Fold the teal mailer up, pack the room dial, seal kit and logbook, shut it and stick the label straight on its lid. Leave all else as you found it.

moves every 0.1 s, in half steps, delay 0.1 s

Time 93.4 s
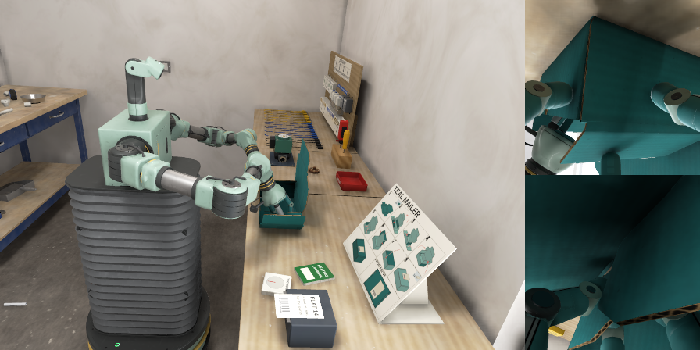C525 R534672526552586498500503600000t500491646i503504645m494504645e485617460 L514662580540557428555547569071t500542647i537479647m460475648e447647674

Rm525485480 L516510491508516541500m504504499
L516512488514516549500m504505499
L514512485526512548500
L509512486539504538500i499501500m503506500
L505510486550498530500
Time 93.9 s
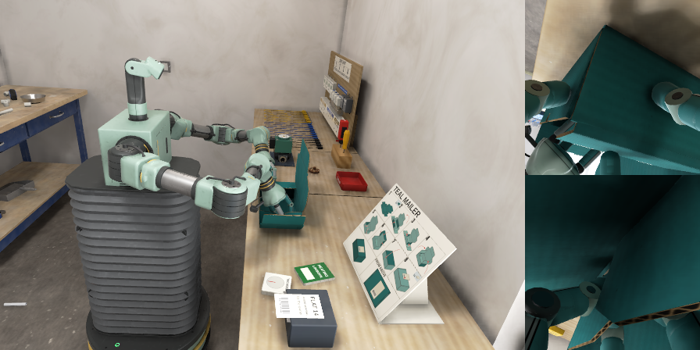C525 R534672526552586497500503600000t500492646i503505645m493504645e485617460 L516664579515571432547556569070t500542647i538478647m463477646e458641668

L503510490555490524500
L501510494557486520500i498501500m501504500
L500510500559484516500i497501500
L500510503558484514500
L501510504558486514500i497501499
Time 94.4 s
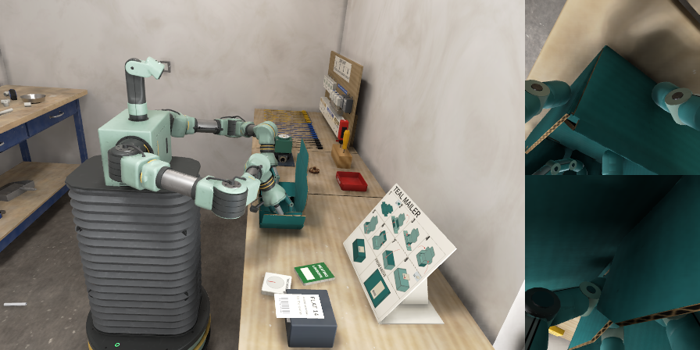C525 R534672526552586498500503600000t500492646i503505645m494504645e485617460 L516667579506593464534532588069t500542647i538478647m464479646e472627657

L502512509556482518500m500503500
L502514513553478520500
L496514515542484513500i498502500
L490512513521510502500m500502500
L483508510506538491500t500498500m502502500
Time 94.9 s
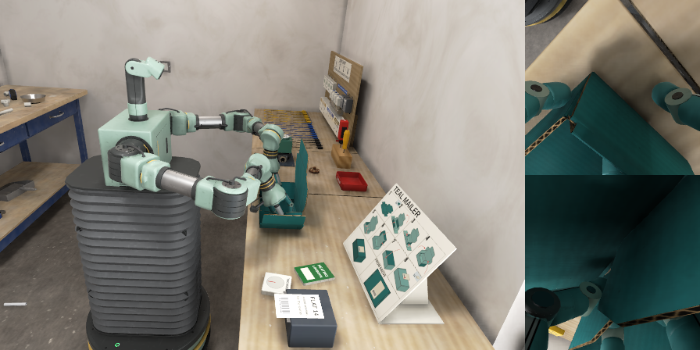C525 R534672526552586498500502600000t500492646i503505645m494504645e485617460 L515670581497600500521501598069t500542647i537478646m463479646e482615643

L484508509500562483500t500493499i493504499m509505499
L492508506502572476500
L501508502506574468500t500494499i494504499m511506498
L509508498510572457500t500495499i495503499m511506498
L512508496516568448500t500496499
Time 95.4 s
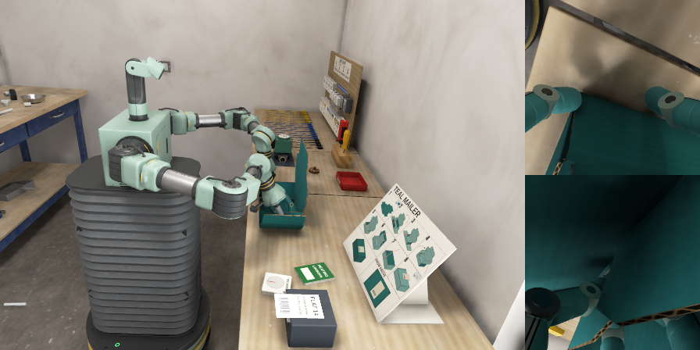C525 R534672526552586498500503600000t500492646i503505645m494504645e485617460 L515672583513599501560491580057t500535646i530483645m466481646e481613646

L514508495518558441500t500496500i496502500m510504499
L512510493517544440500t500497500
L510510493512528449500m506503499
L506508495508516467500
L502506499i499501499m505504499
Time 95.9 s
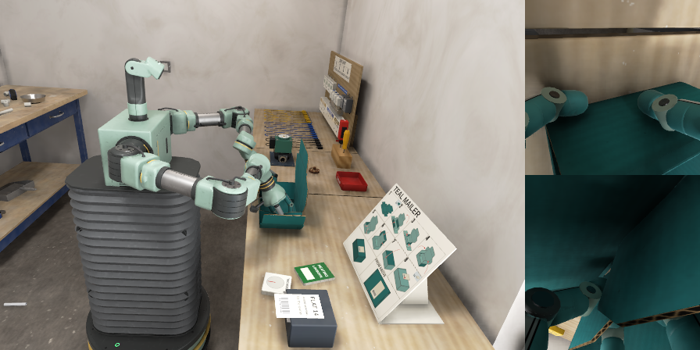C525 R534672526552586498500502600000t500492646i503505645m494504645e485617460 L519673582551586501573456553046t500530645i526485645m472483645e479612649

L501504502t500495499i495503498m509506498
L500504503t500494499i494504498m510506498
Lt500493498i493504498m511507497
L499504506t500494499i493504499m513507497
L498506507t500494498i493504498m514508496
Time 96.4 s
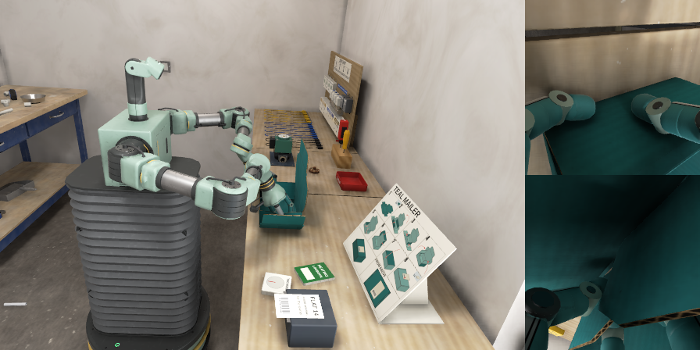C525 R534672526552586498500502600000t500492646i503505645m494504645e485617460 L519673581555584501572452551035t500524644i520489643m474486645e479613649

Lt500494499i493504498m515508496
Lt500494498i493503497m517509494
Li493502497m518508493
Lt500495498i493502497m519509492
Lt500495498i493502497m520509491
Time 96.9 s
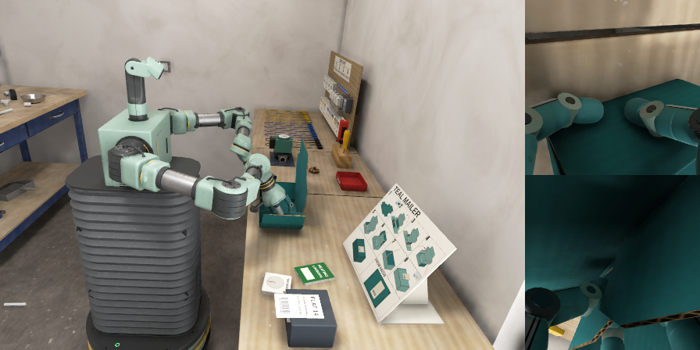C525 R534672526552586498500502600000t500492646i503505645m494504645e485617460 L519674582555584501572452551026t500519643i515492642m476488645e479613650

Lt500494498i492502497m521510491
Li491502496m522510490
Lt500494497i491502496m522511489
Lt500493497i490502496m523512489
Li489502495m524512487
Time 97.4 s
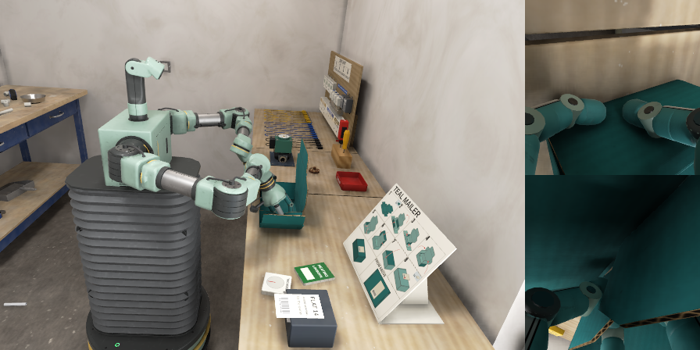C525 R534672526552586498500502600000t500492646i503505645m494504645e485617460 L519674582555584501572452551023t500517643i514494642m477488645e479613650

Lt500493497i489502495m525513487
Lt500492496i488502494m526513486
Rt500513493i486490490m515491490 Lm526514485
Rt500501499i498499499m502499499 Lt500492496i487502494m527514484
Rt500499500i501501500m499500500 Lt500492495i487502493m528515483
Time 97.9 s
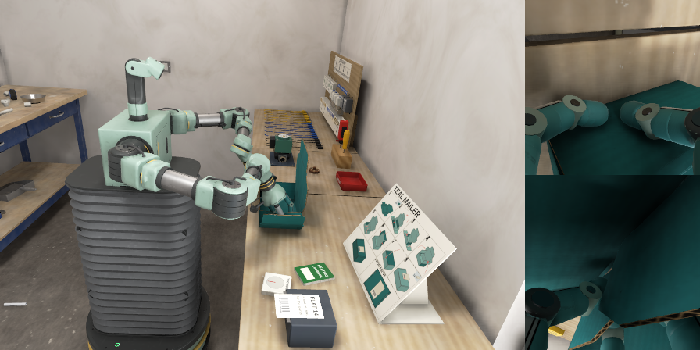C525 R534672526552586498500503600000t500491646i503505645m493504645e485617460 L519674582555584501572452551019t500515642i512494641m479489645e479613650

Rt500498500i503501500m499501500 Lt500492496i487502493
Rt500497499i503501499m498501499 Lt500490496i486502494m527515484
Rt500494500i507503500m496502500 Lt500496500i492498499m521511489
Rt500494500i507502501m494503501
Rt500493500i507502501 Li492497498m521512488
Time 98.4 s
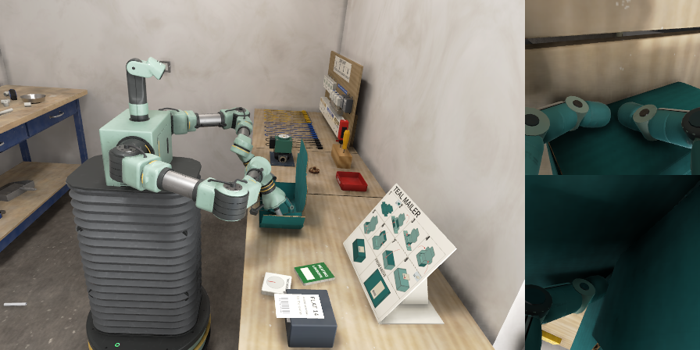C525 R534675525550587497500503600009t500486646i508507645m489506645e485618460 L519675583554584501572453551015t500514642i511495641m481489645e479613650

Rt500494501 Lt500495498i491498497
Li491497497
R499496498t500496502i502500501 Lm521513487
R499494498
R499480498
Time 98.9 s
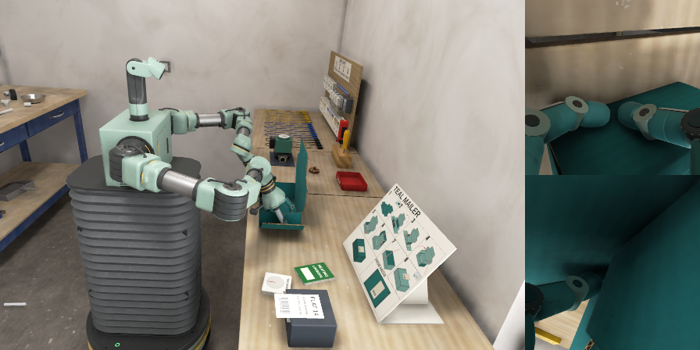C525 R534675525550587497500503600019t500482646i514509646m485509646e485618460 L519674582554584501572453551015t500514642i511495642m481489645e479613650

R499454498
R496428505t500500501 Li491496497m522514486
R492408513t500503500 Lt499496498
R488402527
R484398542
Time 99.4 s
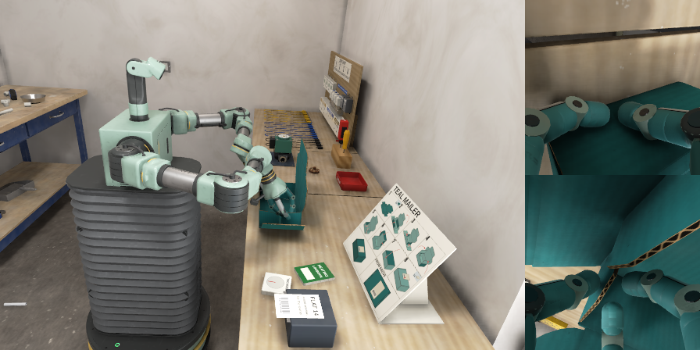C525 R533663526550587497501503600020t500481647i515509647m485509646e485612460 L519674582554584501572453551015t500514642i511495641m481489645e479613650

R482412543 Li491496498
R487442532 Li491495498
Lm522515486
hold
Lt499497499m523515485
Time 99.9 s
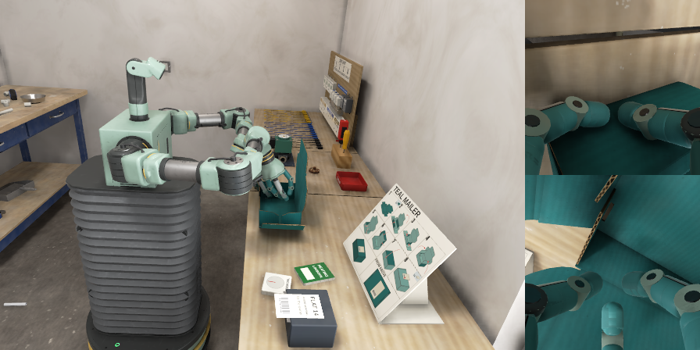C525 R531650533550587497500503600019t500482647i515509647m485509646e487602466 L519674582554584501572453551015t500514642i511495642m481490645e479613650

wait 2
Li491494498
R499498498 L499498498t499495498i490495497m524516483
R499496496 L499498496t499493497i487497496m527517481
Lt499491496i485498494m529519478
Lt499492496i486497494
Lt499498499i492493498m523515484
Lt499496498i490495497m525516481
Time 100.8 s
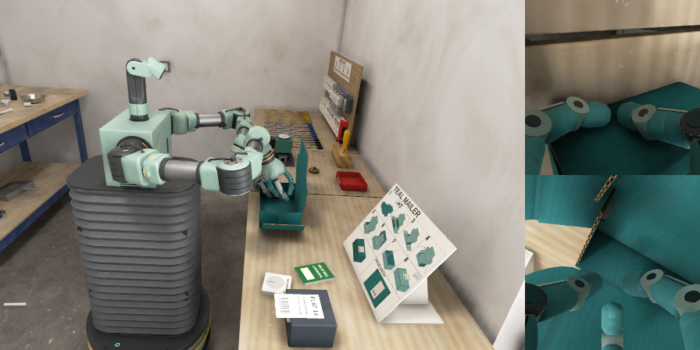C525 R531650532550587497500503600019t500482647i515509647m485509646e487602466 L519675582554584501572453551013t500513642i510495642m482490645e479613649

Lt499494497i487496495m528518479
Rt500501500 Lt499491495i484498493m530519476
Rt500506500i499500501m500500502
Rt500523498i501503505m502499503 Lt499492496
Rt500540490i497502506m501499507 Li485497494
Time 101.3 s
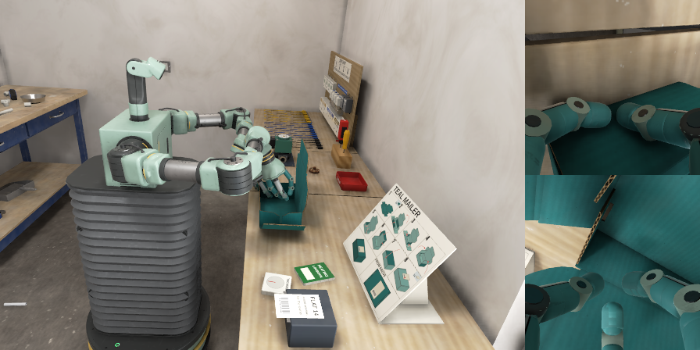C525 R531650532550587497500503600017t500486647i515509647m485509647e487602465 L519675582554584501572453551012t500512642i510496641m483491645e479613649

Rt500544483i498503507m496502508 Lt500489494i485507490m525514484
Rt500530485i496501503m501499504
Ri495499501m504497501 Lt500490494
Rm505496499 Li488504492
Rt500498501i478486489m525485487
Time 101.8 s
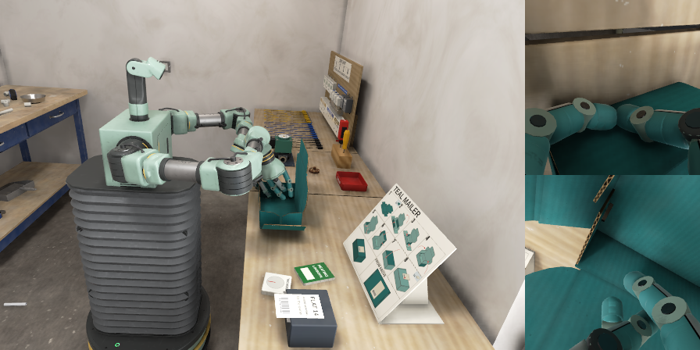C525 R531650532550587497500503600028t500532632i512512655m485508655e487602465 L519675582554584501572453551009t500511641i507500639m483490645e479613650

Rt500489505i450467435m551470440 Li489503493
Rt500476507i467477383m537480385
Rt500471506i498496375m499510377 L497496500500500500500
Rt500470509i510509387m488522397
Rt500469517i512511396m484524413
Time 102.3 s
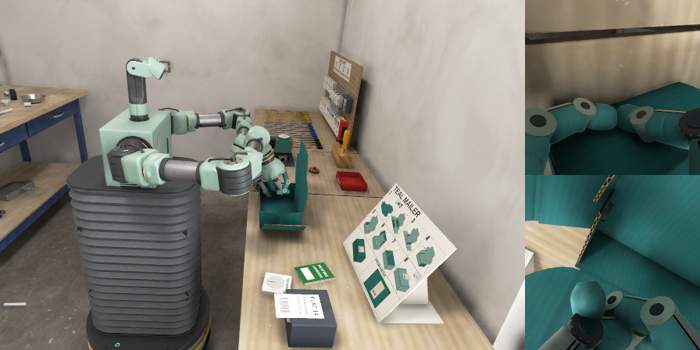C525 R531650532550587497500503600036t500534612i486490625m515478606e487602465 L519674582554584501572453551009t500511641i507500639m484490645e479613650

Rt500469525i511509399m486523416
Rt500470527m486521416
R498498504t500471528m483523415
R503504538506498508500i512509400m485522416e511506532
R507510580512496519500t500468532m485521417
R509512616518494527500m481523416
R506512631519494528500t500472530i513508401m483522417
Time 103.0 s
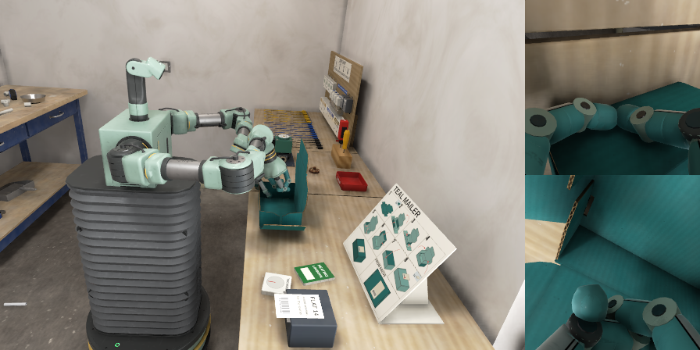C525 R532651540544590501499499600035t500534602i485491624m515479606e488602470 L519674582554584501572453552008t500511641i507500639m484490645e479613650

R501510634520494530500t500468532m483521417
R498510634520494530500t500471530i513508402m480522416 L497498500
R497514632522494533500i514508402m482521417
R500520627525492536500t500471531i514508403m479522417
R508532601527492540500t500472531m481522417
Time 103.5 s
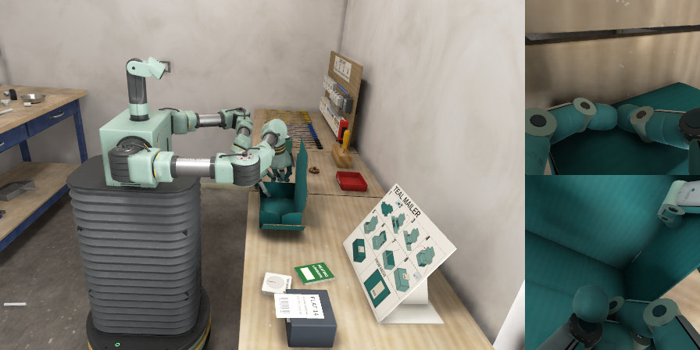C525 R532655569522596516497484599036t500534602i484492624m515479605e493608493 L519674582554584501572453552008t500511641i507500639m484490645e479613650

R518542571528492541500t500472530m480521418
R518536537520494530500t500473529i515507404m477522417
R509520516512496516500t500471530m479522418
Rt500469532i516507405m479520419
R496498498503500500500m476521418
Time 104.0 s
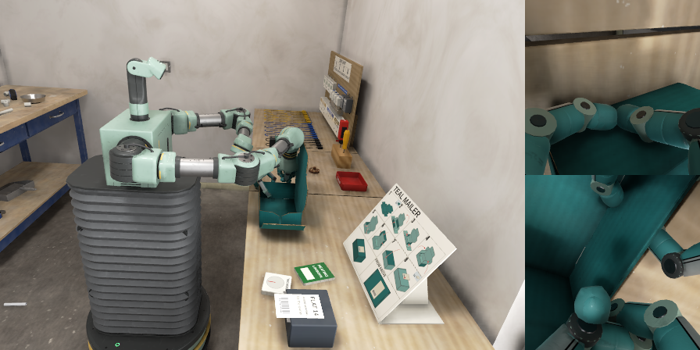C525 R535661582499595530498470595036t500535600i483493623m515480605e492615508 L519675582554584501572453552008t500511641i507500639m484490645e479613650

Ri517506406m479520419
Ri517506407m476521418
R498502497t500467537m478521419 Lt500494497i492501496m519512488
R499512496t500467536m479519420 Lt500497499i495499498m517511490
R499522496500502500500m478521419 Lt500498499i497498499m514510491
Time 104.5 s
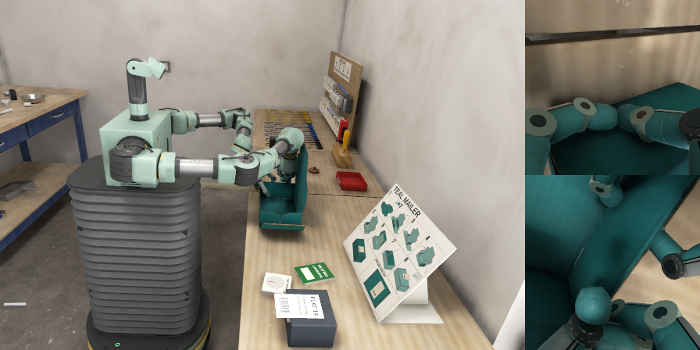C525 R534662582499595531498469595036t500534597i483493622m515480604e492615508 L519675582554584501572453552008t500511641i507500639m484490645e479613650

R499526496t500467537i517506408m479520420 Lt500499500i498497500m513509493
R499524496t500467537i518506408m476521419 Lt500499500i499497501m512508494
R499532496i517506407m481520419 L499498498t500499500i499497500m511507494
R501538494i516505406m479521418 L500500497t500498500i498497501m511508495
R501546494t500466538i516506405m482521419 L500502497t500499501i500497502m507505498
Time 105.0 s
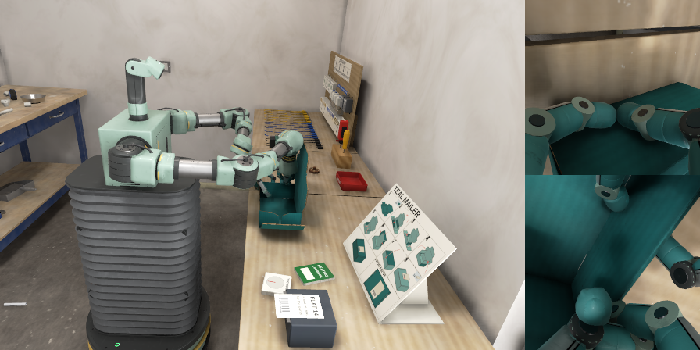C525 R534664581500595532498468595036t500535597i483494622m516481604e492617508 L519675582554584501571453552008t500512642i509499640m486492644e479613650

R501550494t500466537i516505404m483519419 Lt500498500i499498501m504503499
Rt500466538i515506404m483521418 L502502499t500496499i497499500m505504498
Rt500466537i515505404m484520419 Lt500495497i495501497m507505496
Rt500467537m482521418 Lt500495498i496501498
Rt500471534i515504403m485520419 Lt500494498i495502498m509506496
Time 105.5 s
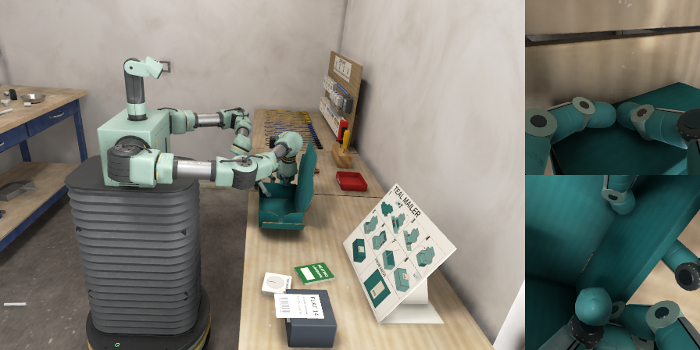C525 R534665581501595532498468595037t500535598i483494621m516480604e492618507 L519675582555584501571453552007t500512643i508499641m487492645e479614650

Rt500469534i520509401m483521417
Rt500466537i527512400m485521418
Rt500471534i531516399m486520419 Lt501494498i495502498
Ri533518400m485521418 Lt501493497
Ri533517399m486520418
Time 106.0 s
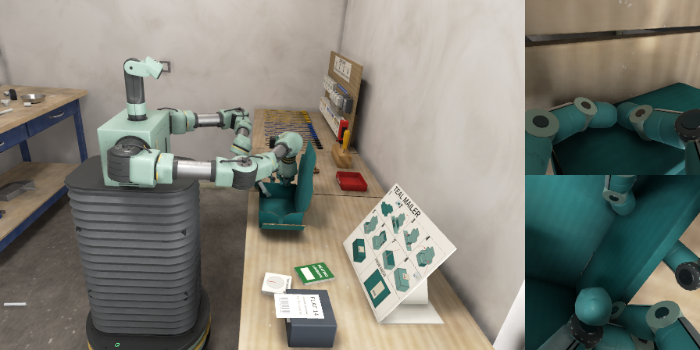C525 R534665581500595532498468595037t500536599i482494621m516480604e492619507 L519675582555584501571453552006t500511644i507500641m487492646e479614650

Ri532519399m484521417 L502500499
Rt500466539i532518399m487520418
Rt500467538i531520399m484521417 Lt501493497i495503497m509507496
Rt500467539i532519399m486521418
R500538497t500467537i531520399m486520419 Lt501495498i496502498m506505497
R502520499t500466538m486521418 Lt500498499i499500499m502501499
R500498500i530521399m486520419 Lt500501500i501499500m499499500
R501476502m484521417 L502498499t500502500i502498500m498499500
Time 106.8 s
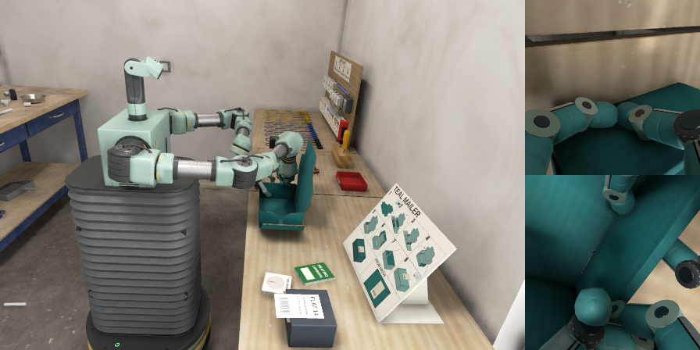C525 R534665581500595532498468595036t500535598i483493621m515480603e492618507 L519675582554584501572453552007t500511644i508500641m487491646e479614650

R498454494497500500500i520512399m487520419 L500494497t500504500i503498500m497499499
R488434464496500498500t500467537i517508400m484521418 L498490497t500505500i505497501m496498499
R475426426492500499500i516508401m486521418 L492482496t500514502i512491504m490495500
R469432396490500500500i516507401m486520418 L488470497t500513502i512490504m492496500
R470438380488500501500t500467535m484521418 L483454498i510491504m494497501
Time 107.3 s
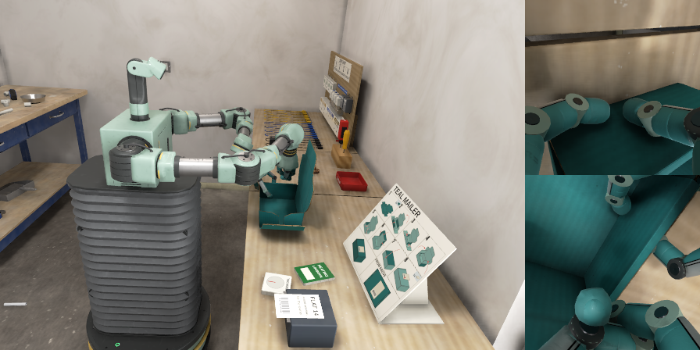C525 R533655574500596528498472596036t500536599i483494621m515480603e493612503 L519674582554584501572453551024t500521645i515494643m480488646e479613650

R471446374490500500500t500467536i516506401m487520419 L480440500t500504501i506494502
R473450370493500500500t500466535i516507401m484521417 L478428507
R476458365498500501500t500470533i516506401m486521418 L475416514i502498501
R480466360504500502500t500466535i516507402m483521418 L474404519
R482472359507500502500t500471532i517506402m484521419 L474398522
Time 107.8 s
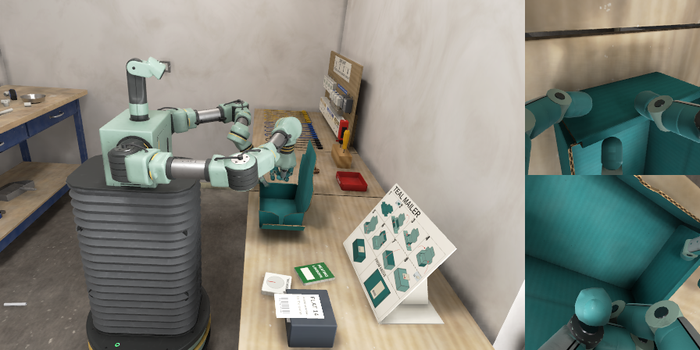C525 R528645548500597523499477597037t500536599i483494621m516480603e491604479 L515660584554584501572453551039t500528646i523487646m476486647e477605651

R483474358508500501500i517507402m484520419 L477402522
R485476356510500500500i517506403m482521418 L484432515
R485476356510500500500t500470535i517507403m484520419
R486478358511500502500i517506403m481521418
R487480370511500502500t500470535i517507404m482521419
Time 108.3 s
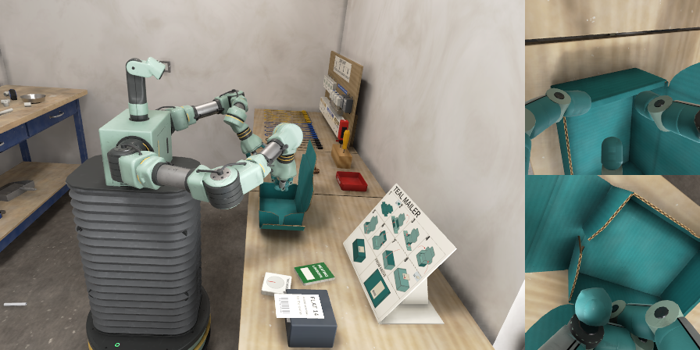C525 R525640518500595530499470595036t500535597i483494621m516481603e481604452 L512645587554584501572453551039t500528646i524486647m476486647e473594656

R492484409i518506404m480521419
Ri517507404m481521420
R496496488i518506405m481519420
Ri518507405m478520419 L497498502
Ri518506405m481519420
